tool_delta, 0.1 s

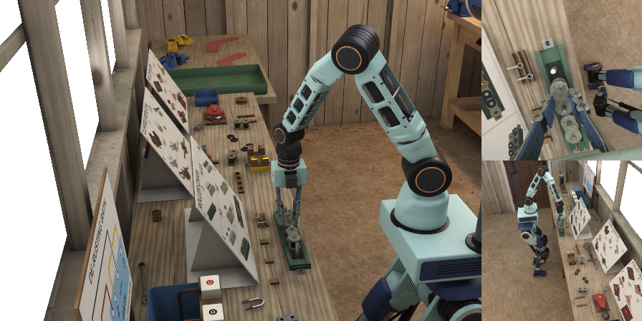R 112 951 1447, 0 100 -1, 100 0 10, 29. Base. Camera 1007, -2 46 89, 100 3 0

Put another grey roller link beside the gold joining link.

R500500501501501500513
